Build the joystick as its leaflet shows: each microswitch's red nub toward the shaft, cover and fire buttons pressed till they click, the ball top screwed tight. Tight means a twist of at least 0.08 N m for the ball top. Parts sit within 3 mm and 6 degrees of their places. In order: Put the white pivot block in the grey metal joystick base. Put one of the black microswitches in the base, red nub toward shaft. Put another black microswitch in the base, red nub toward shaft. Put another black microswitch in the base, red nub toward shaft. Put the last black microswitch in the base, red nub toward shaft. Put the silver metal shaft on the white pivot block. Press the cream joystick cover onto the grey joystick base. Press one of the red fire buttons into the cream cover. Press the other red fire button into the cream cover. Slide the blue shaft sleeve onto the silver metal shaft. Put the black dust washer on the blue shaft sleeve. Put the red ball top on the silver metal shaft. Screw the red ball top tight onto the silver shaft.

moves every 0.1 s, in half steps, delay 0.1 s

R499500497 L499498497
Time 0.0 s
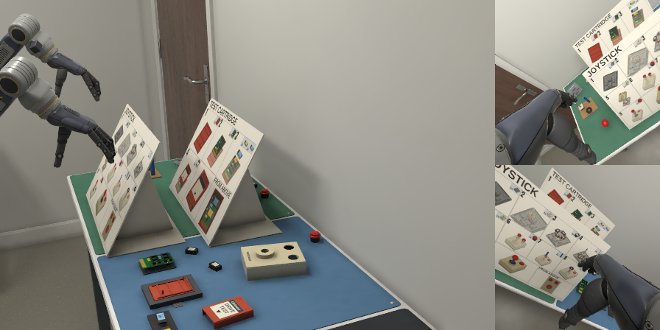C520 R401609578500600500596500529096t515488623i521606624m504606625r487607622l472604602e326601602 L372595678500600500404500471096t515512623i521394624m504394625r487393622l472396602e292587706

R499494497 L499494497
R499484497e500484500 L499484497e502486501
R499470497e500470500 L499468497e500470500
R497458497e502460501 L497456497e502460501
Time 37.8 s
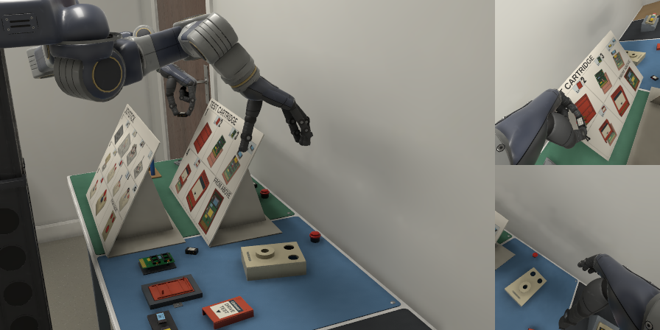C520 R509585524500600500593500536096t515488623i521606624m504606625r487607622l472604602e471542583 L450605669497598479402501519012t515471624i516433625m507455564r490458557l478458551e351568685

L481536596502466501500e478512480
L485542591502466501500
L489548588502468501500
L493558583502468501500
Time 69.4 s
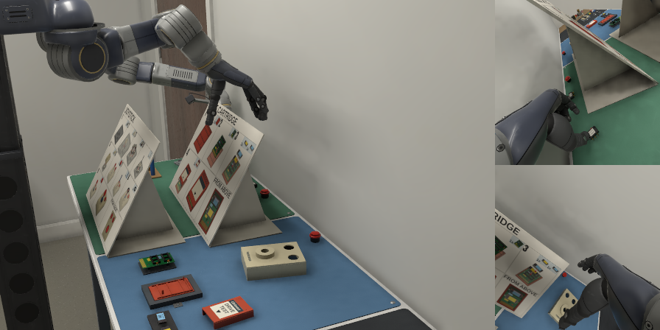C520 R490585573500600500593500536096t515488623i521606624m504606625r487607622l472604602e452542632 L481649693499600495457504590023t515480624i515426625m506457574r490460566l479460559e399585729

L541500437504522469500
L542500439502522468500
L539502440502522468500
L535504445501520470500
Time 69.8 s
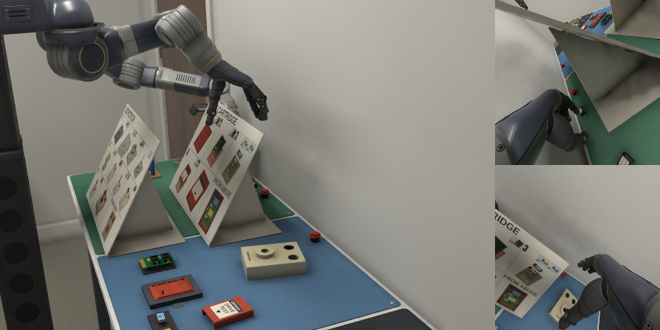C520 R490585573500600500593500536096t515488623i521606624m504606625r487607622l472604602e452542632 L491649679521598495475510596023t515480624i515426625m506457574r490460566l479461560e404589723

L532504452500518474500
L522506466499514482500e518510477
L513506477498508488500e512504486
L507504488499504493500
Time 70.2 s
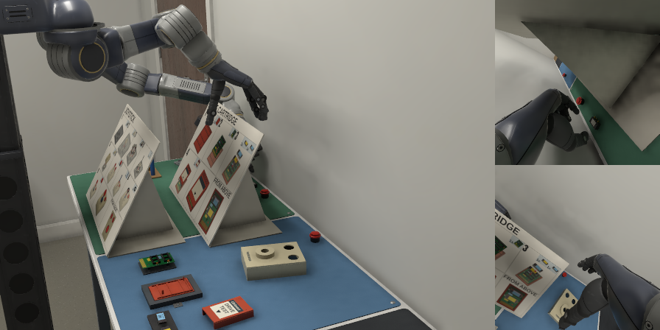C520 R490585573500600500593500536096t515488623i521606624m504606625r487607622l472604602e452542632 L498651670536593491489514598023t515480624i515426625m506457574r490460566l479461560e407591719

L503504493498502495500
L499502497499502497500
hold
L498498499
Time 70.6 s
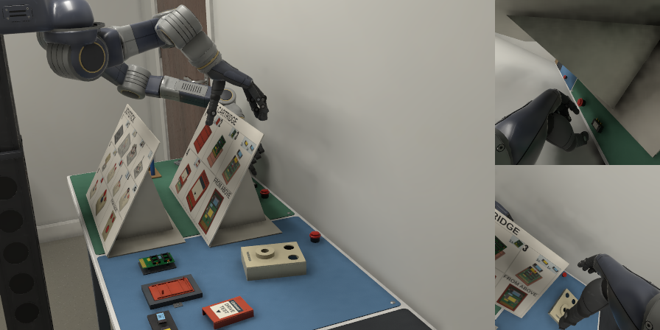C520 R490585573500600500593500536096t515488623i521606624m504606625r487607622l472604602e452542632 L499652668539592489491515598023t515480624i515426625m506457574r490460566l479461560e407592718

hold
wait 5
L496516500
L493532501500498500500
L496536500503492503500
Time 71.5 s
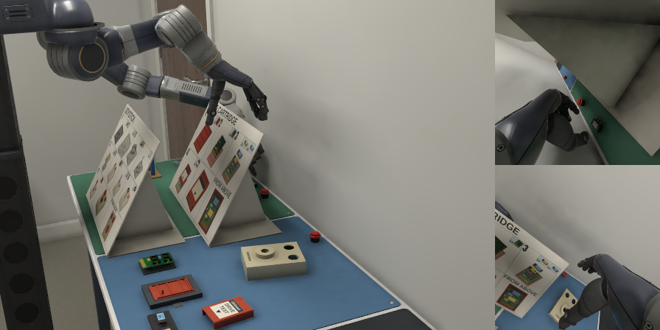C520 R490585573500600500593500536096t515488623i521606624m504606625r487607622l472604602e452542632 L499654669538592490491515598023t515480624i515426625m506457574r490460566l479461560e407594716

L499530497507484509500
L500524496507478514500
L500516496506478511500
L499508497504488506500
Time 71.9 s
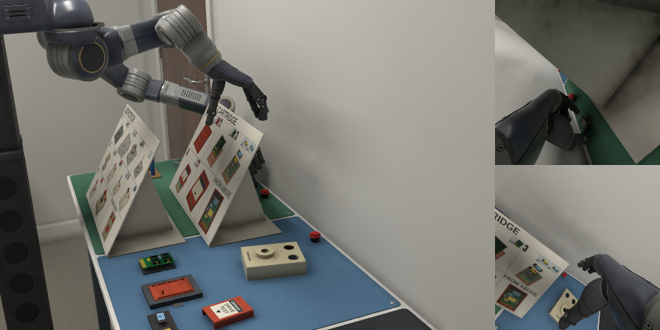C520 R490585573500600500593500536096t515488623i521606624m504606625r487607622l472604602e452542632 L499661669532595498477510597023t515480624i515426625m506457574r490460566l479461560e408594715

hold
hold
Lt501496500i500504500
Lt501495500i500505500
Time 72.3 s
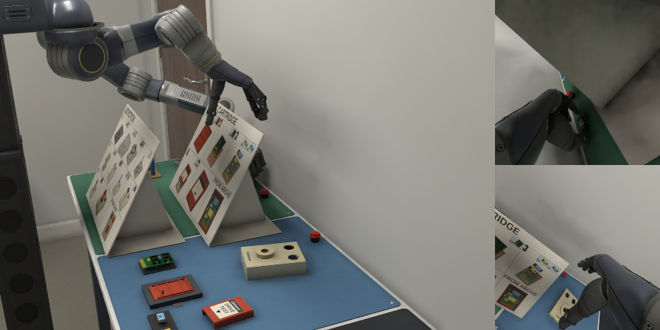C520 R490585573500600500593500536096t515488623i521606624m504606625r487607622l472604602e452542632 L498661669530595500474508596023t514479624i515427625m506457574r490460566l479461560e408593716

hold
Lt501495500i500505500
Lt501496500i500505500
Lt501496500i500505500
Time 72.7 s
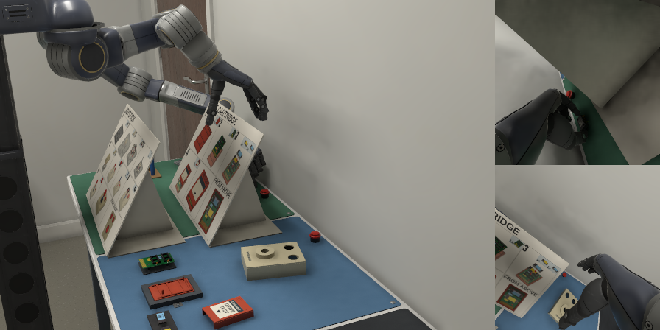C520 R490585573500600500593500536096t515488623i521606624m504606625r487607622l472604602e452542632 L498661669531595501474508596015t515475624i515432625m506457574r490460566l479461560e408593716

Lt500495500i500505500
Lt500497499i500503499
Lt501493498i501507498m500499498r500500498l500500498
Lt501492498i501508498m500500497r500500497
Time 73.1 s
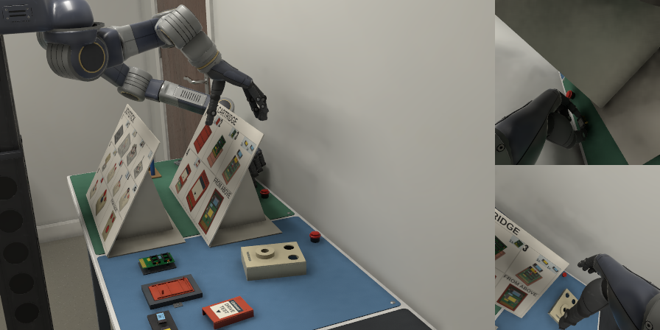C520 R490585573500600500593500536096t515488623i521606624m504606625r487607622l472604602e452542632 L498661669531595500474508596014t514474624i515434625m506457574r490460566l479461559e408594716

Li501506499m500500497l501500497
Lt501495499i500504499m500500497r500500497
Lm500500497r500500497l500500498
Lm500500497l500500498
Lr500499498l500499498
hold
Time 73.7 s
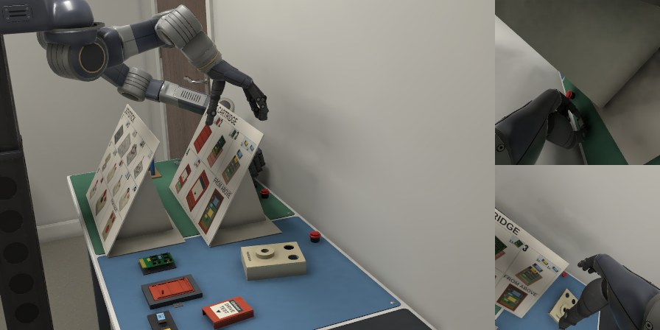C520 R490585573500600500593500536096t515488623i521606624m504606625r487607622l472604602e452542632 L498662669531595500474508596013t514474624i515434625m506457568r490460561l479460555e408594715

hold
L497500501
L497502501
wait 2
L497498501499504497500i501506499
L497496501498508495500t502494499i501507498m500499499r500499499
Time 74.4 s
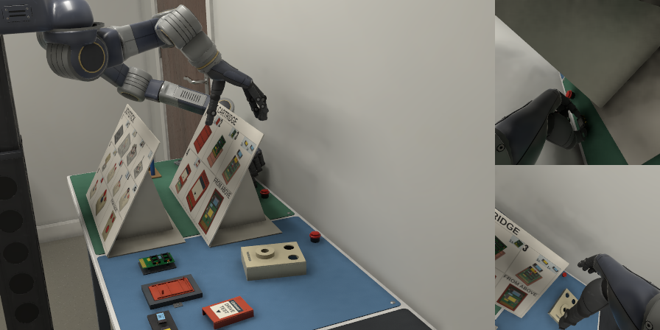C520 R490585573500600500593500536096t515488623i521606624m504606625r487607622l472604602e452542632 L498661669531595500476508597013t514473624i515434625m506457568r490459560l479459554e408594715

L497492501496510494500t501495499i501506499l500500499e500500500
L496490500495512491500t501496499i501504499
L496490500495514491500
L496490500497512492500m500500501r500500501l501500501
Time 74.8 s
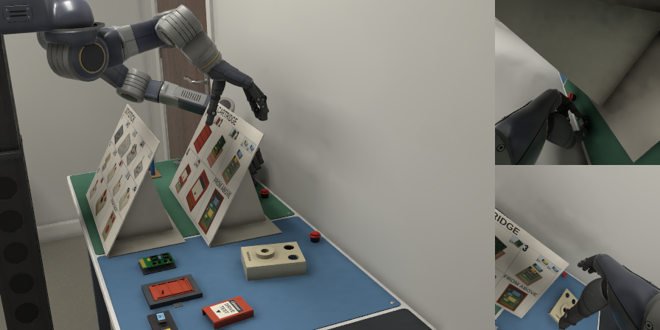C520 R490585573500600500593500537096t515488623i521606624m504606625r487607622l472604602e452542632 L498660669536593493485513598009t515470623i516437625m506456567r490458559l478459554e407595715

L492484503498508495500t500499500
L487478510499504497500t499501501i499500501m500501507r500501507l500502506
L465472527500498500500t499499501i499501501
L445472547501492503500t500498501i500502501l500501504e439496545
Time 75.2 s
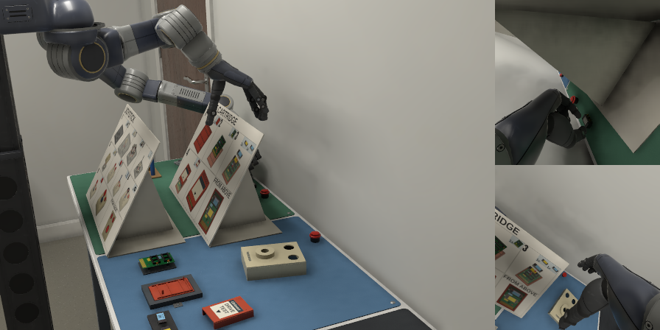C520 R490585573500600500593500536096t515488623i521606624m504606625r487607622l472604602e452542632 L495656672538592491488514598008t515470624i515437625m506457572r490459565l479461559e402595719

L429476560500488504500t500496500i500505500e424496545
L425482565500488504500t500496500i500505500e419500536
L451490541501492503500t500496500i501506500
L482498512t500496500i501505500
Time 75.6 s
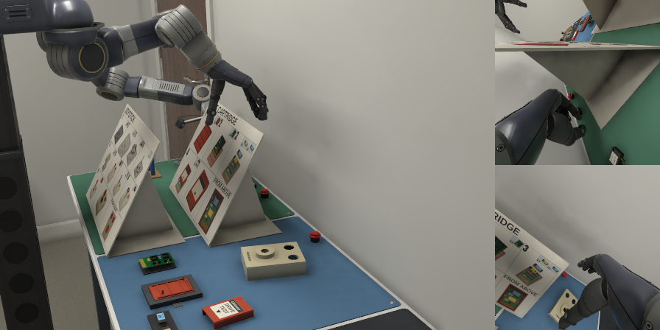C520 R490585573500600500593500536096t515488623i521606624m504606625r487607622l472604602e452542632 L481652685537593495480513597001t515466624i516443626m506457574r490459566l479461560e386595727

L499500497t500496500i501506500
Lt500496500i501505499
Lt500496500i500504499
Lt500496500
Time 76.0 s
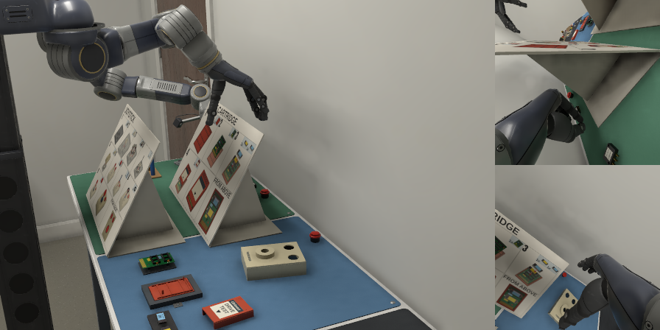C520 R490585573500600500593500536096t515488623i521606624m504606625r487607622l472604602e452542632 L481652685537593495480513597000t515462624i517448625m506457574r490459566l479461560e386595727

Lt500495500
Lt500496499i501504499r500500499
Lt500495498i501506498m500500498r500500497l500499498
Lm500500497l501500497
Lm500500497r500500497l501500497
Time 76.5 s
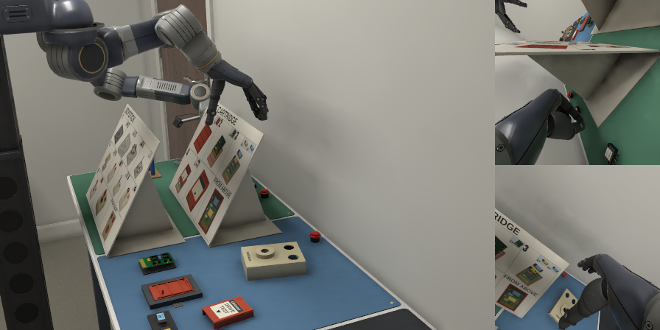C520 R490585573500600500593500536096t515488623i521606624m504606625r487607622l472604602e452542632 L481652685537593495480513597000t515460624i517449625m506457573r490459565l479461559e386595727

L500498496i501505499m500500498l500500498
L510490487500504500500t501501500i500498501l500499500
L526484474500508500500t500512500i499487501m500500502r500500502l500500502
L546488456500510500500t500519500i498478500m500500504
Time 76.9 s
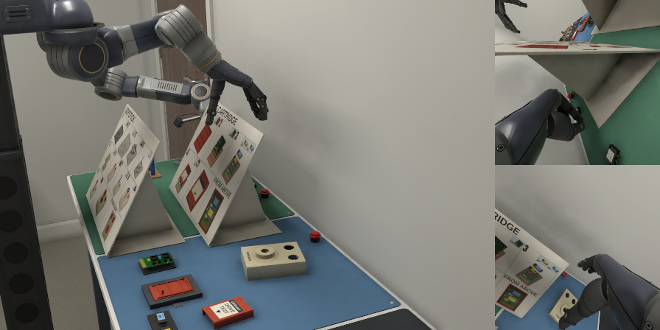C520 R490585573500600500593500536096t515488623i521606624m504606625r487607622l472604602e452542632 L482651684537593495481513597000t515460624i517448626m506457570r490459563l479461556e387594727

L560494442502512501500t500518500l500501502
L556500445502512501500r500500502l500500502e581482470
L544504455500510500500l500500501
L526506472501508498500
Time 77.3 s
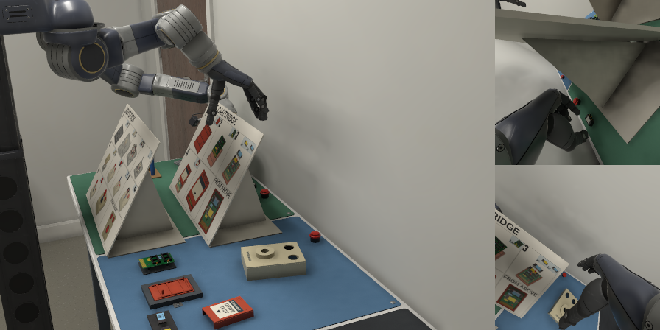C520 R490585573500600500593500536096t515488623i521606624m504606625r487607622l472604602e452542632 L494650673535593492490512599022t515479624i515427626m506457574r490459565l479461559e403591722

L513506484
L506506491500502500500
L500506496
hold
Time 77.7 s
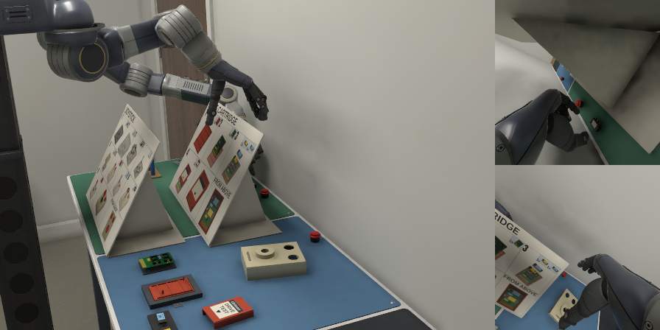C520 R490585573500600500593500536096t515488623i521606624m504606625r487607622l472604602e452542632 L498652668534593491494512599024t515480624i515426626m506457574r490459566l479461559e410591717

hold
hold
L498500499
hold
hold
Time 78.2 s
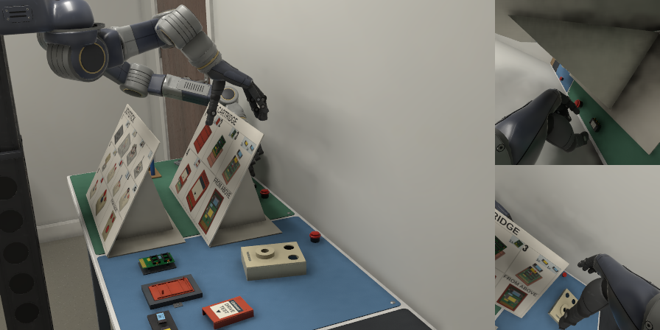C520 R490585573500600500593500536096t515488623i521606624m504606625r487607622l472604602e452542632 L498652668535593491494512599024t515480624i515426626m506457574r490459566l479461559e409591717

hold
L498514499
L498532499500498500500
L499536497503490503500
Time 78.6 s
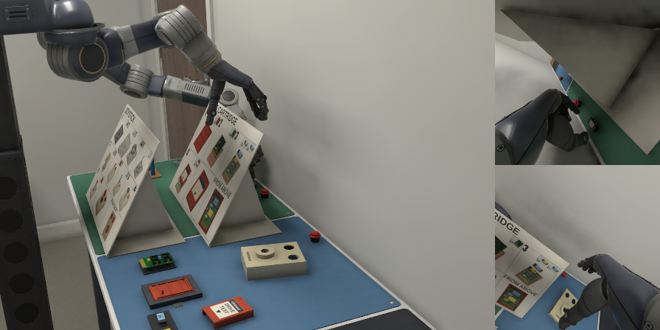C520 R490585573500600500593500536096t515488623i521606624m504606625r487607622l472604602e452542632 L498656668535593491493512599024t515480624i515426626m506457574r490459566l479461559e409593716

L500530496507484509500
L500522496508480512500
L501516498506478511500e511488500
L499508497504486506500
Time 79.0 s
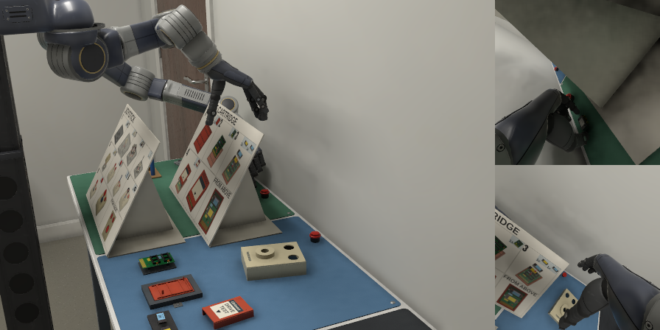C520 R490585573500600500593500536096t515488623i521606624m504606625r487607622l472604602e452542632 L498662668528596500478506597024t515480624i515426626m506457574r490459566l479461559e411592715

hold
hold
Lt501495500i500506499
Lt501494500i500507499
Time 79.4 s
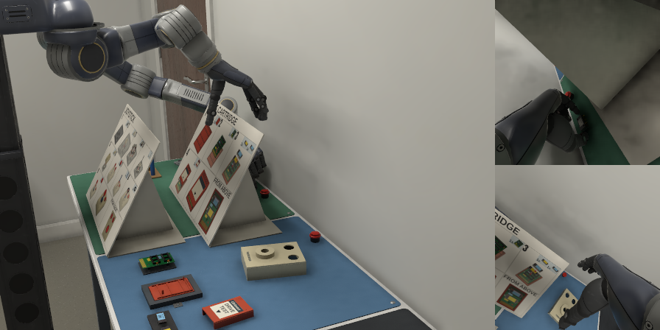C520 R490585573500600500593500536096t515488623i521606624m504606625r487607622l472604602e452542632 L498662668527596502476505597023t514480624i515427626m506457574r490459566l479461559e411591715

L498502499i500506500
Lt501495500i500504500
Lt501495500i500504500
Lt501495500i500505500
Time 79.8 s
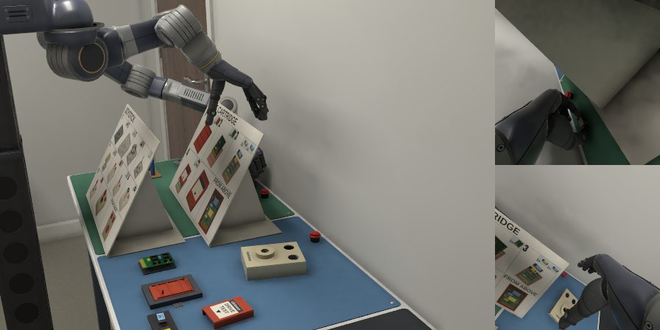C520 R490585573500600500593500536096t515488623i521606624m504606625r487607622l472604602e452542632 L498662668527596502476505597017t514477624i515433625m506457574r490459566l479461559e411591715

Lt501494500i500505500
Lt501497500i500501500
Lt502493498i501505498m500500499r500500499l500500499
Lt502490498i501507498m500500497r500500497l501500497
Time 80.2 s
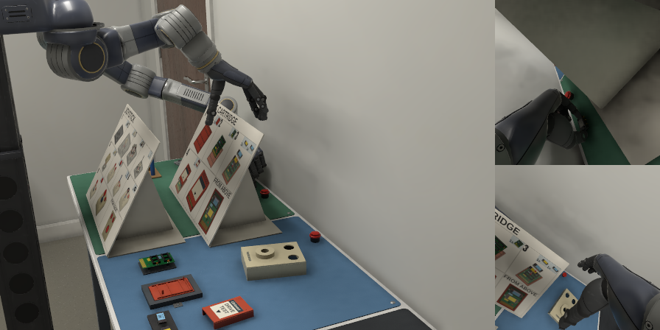C520 R490585573500600500593500536096t515488623i521606624m504606625r487607622l472604602e452542632 L498662668527596502476505597015t514476625i515436626m506457574r490459566l479461559e411591715

Li501507498
Lt502490498i501507498m500500497r500500497
Lm500500497r500500497l501500498
Lm500500497l500500498
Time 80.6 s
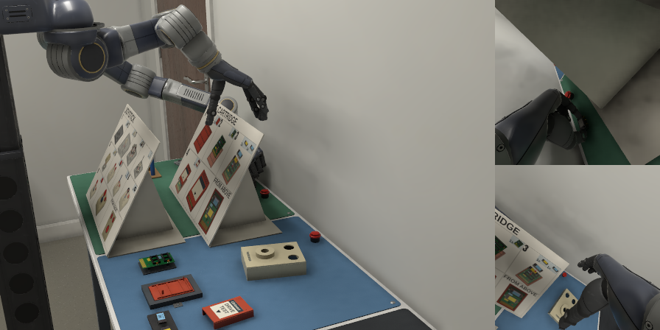C520 R490585573500600500593500536096t515488623i521606624m504606625r487607622l472604602e452542632 L499662668527596502476505597014t514475624i516436625m506456570r490460562l479461556e411591715

Lm500500497r500500497l500500498
Lm500500497r500500497l500500498
L496494499
L496488499498504499500m500500497r500499498l500499498
L498486499497508497500t501492499i500506499
